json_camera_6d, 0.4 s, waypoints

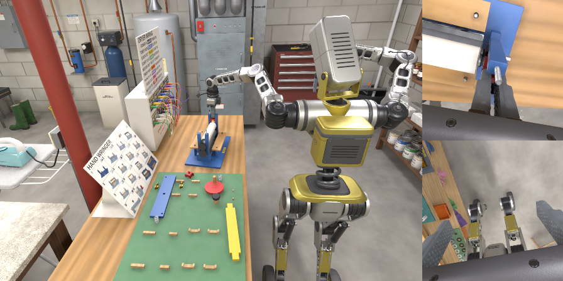R 598 -265 1344, 4 86 50, 100 1 -9, 110. L 13 -152 1559, 3 86 51, 22 -51 83, 6. Base. Camera 833, -4 -86 -50
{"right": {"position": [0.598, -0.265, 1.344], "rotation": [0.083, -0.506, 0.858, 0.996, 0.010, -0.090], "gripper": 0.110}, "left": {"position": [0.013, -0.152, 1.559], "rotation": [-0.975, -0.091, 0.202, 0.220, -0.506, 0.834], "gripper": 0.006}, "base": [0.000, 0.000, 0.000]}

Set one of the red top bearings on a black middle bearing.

{"right": {"position": [0.598, -0.265, 1.344], "rotation": [0.083, -0.506, 0.859, 0.996, 0.010, -0.091], "gripper": 0.110}, "left": {"position": [0.014, -0.132, 1.570], "rotation": [-0.975, -0.090, 0.202, 0.219, -0.507, 0.833], "gripper": 0.016}, "base": [0.000, 0.000, 0.000]}
